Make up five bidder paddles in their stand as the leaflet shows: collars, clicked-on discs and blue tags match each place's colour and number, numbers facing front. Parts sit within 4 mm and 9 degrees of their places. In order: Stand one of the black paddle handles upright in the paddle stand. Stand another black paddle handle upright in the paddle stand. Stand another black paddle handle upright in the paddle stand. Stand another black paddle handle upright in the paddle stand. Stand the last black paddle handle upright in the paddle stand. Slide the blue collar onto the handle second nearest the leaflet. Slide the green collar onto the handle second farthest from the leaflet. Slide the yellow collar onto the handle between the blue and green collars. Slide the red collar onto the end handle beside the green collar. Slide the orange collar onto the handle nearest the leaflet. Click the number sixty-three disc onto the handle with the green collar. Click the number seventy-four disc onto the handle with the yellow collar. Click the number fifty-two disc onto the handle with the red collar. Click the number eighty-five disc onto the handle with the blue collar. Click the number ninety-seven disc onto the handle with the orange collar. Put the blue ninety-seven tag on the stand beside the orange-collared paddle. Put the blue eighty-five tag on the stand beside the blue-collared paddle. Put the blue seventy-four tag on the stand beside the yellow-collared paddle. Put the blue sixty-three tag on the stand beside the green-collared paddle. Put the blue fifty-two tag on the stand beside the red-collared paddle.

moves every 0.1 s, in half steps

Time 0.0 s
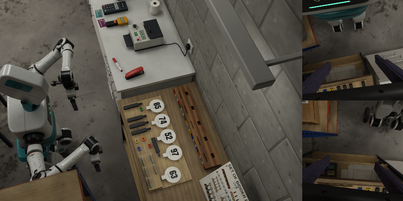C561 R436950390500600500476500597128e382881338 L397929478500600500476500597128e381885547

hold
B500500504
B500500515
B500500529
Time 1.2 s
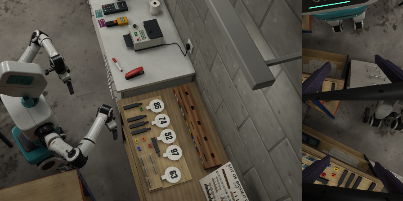C561 R452950441500600500439500579128e421881369 L380929505500600500439500579128e340886562

B500500552
B500500540
B500500526
R502500498 B500500512
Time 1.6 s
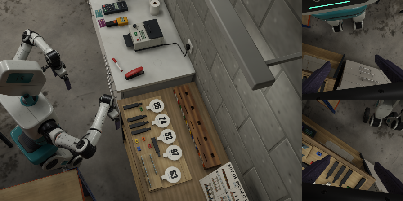C561 R452950454500600500431500572128e431881382 L374929510500600500430500572128e326886563

R501500496 L502500498
hold
L502500500
hold
hold
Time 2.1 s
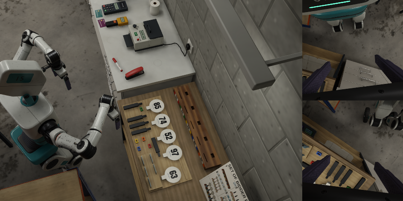C561 R452950454500600500431500572128e431881382 L374929510500600500430500572128e326886562

hold
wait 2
L501502494496500499500
L503504487489498498500
L504504481484498500500e494510510
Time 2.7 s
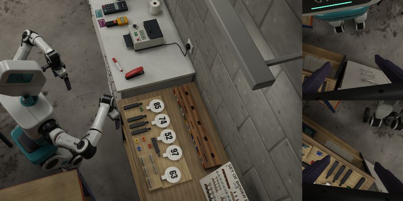C561 R452950454500600500431500572128e431881382 L374929509501600496430503571128e326887563

L504502472477498499500e490512512
L507502466471496498500e487518517
L509498459465494498500e482524522
L512492452458492497500e482528522
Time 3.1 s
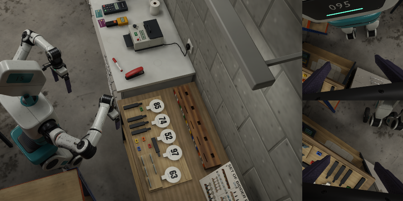C561 R452950454500600500431500572128e431881382 L376930501502597475428519567128e323890567

L515484449454490496500e479532525
L519474449448486495500e475534526
L524460452444482496500e472540529
L532448458439480495500e469544527
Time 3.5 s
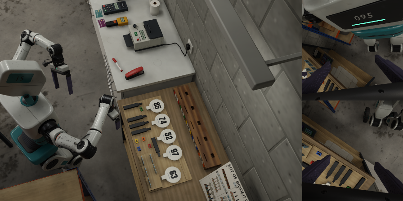C561 R452950454500600500431500572128e431881382 L380924490510581442423543547128e318897572

L540436469436476496500e465544526
L548424485432470497500e460546525
L557414508430464497500e458550524
L565410533428460497500e452554523
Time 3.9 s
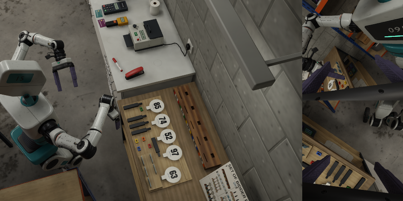C561 R452950454500600500431500572128e431881382 L390908487528543414419558503128e310907577

L571410562428454499500e447554520
L576418596427448502500e442550515
L577430628427444504500e441548511
L575450662428440508500e438548507
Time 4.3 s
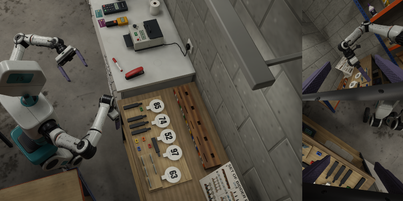C561 R452950454500600500431500572128e431881382 L407890507561497421429542444128e298918581

L566470686430436509500e442546505
L556476699434436508500e451532501
L545462697440438505500e469512499
L534452689446438504500
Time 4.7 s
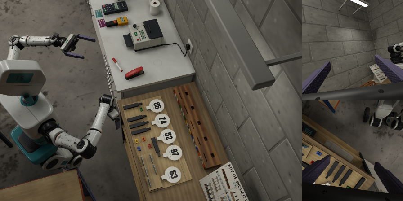C561 R452950454500600500431500572128e431881382 L418884544587474459459505409128e288924581

L520458682448440505500e494492499
L502480678450442507500e494492499
L490506668452446513500e496490499
L477524655452450517500e500492500
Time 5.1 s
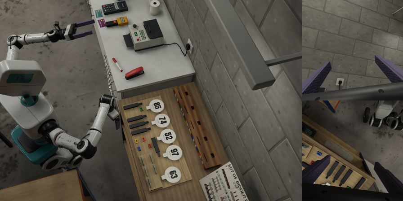C561 R452950454500600500431500572128e431881382 L421878583596473511502467406128e286922581

Re500494500 L469546636452454523500e500490500
L460562615455458526500e502488500
L455574592457462530500
L453580568465468534500
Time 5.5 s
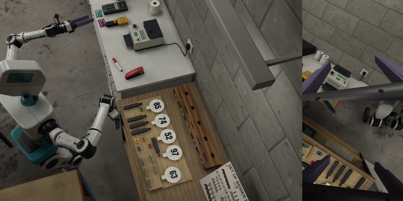C561 R452950454500600500431500572128e431881382 L412892614586505550542439433128e285919581

L457582544477476544500
L462578525487484554500
L467572507494492559500
L464564496496500558500
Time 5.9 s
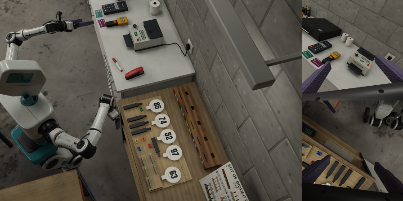C561 R452950454500600500431500572128e431881382 L404909620570541558571454447128e288913580

L461552490498504556500
L458542487497506550500e519464494
L459534482495508544500e513466493
L461526482495508540500e511472494
